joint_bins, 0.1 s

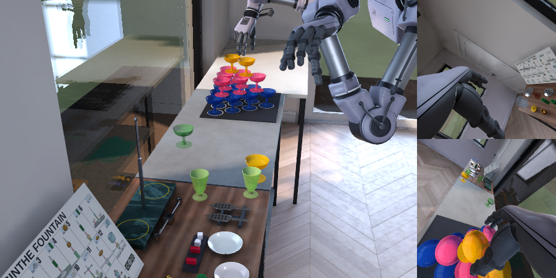R joints 15 62 82 94 -86 -65, 451 -545 261, 0 0 -100, 50 87 0, 88, tips 15 -5 124, 25 98 125, 5 99 125, -11 40 66, -27 38 60. L joints 20 19 138 -39 -109 8, 386 464 475, 10 57 -81, -68 -56 -48, 96, tips 15 12 123, 26 -105 124, 5 -106 125, -16 -106 122, -40 -102 103. Torso joints 740. Base. Camera 558 1376 762, 3 -90 -44, -100 -3 -1

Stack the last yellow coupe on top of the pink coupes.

128 128 128 128 128 128 234 128 128 128 128 128 128 128 128 128 128 128 128 128 128 128 128 128 128 128 128 128 255 128 128 128 128 128 128 128 128 128 128 128 128 128 128 128 128 128 138 130
